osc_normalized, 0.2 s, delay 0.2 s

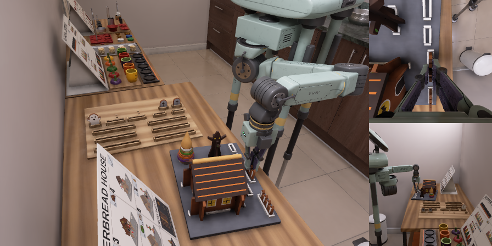R 548 289 62, 0 0 -100, -88 47 0, 7. Base. Camera 1081 579 618, -53 -61 -59, -77 64 3

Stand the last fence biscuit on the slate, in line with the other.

[0.006, -0.001, -0.027, 0.000, 0.000, 0.000, 0.86, 0.000, 0.000, 0.000]
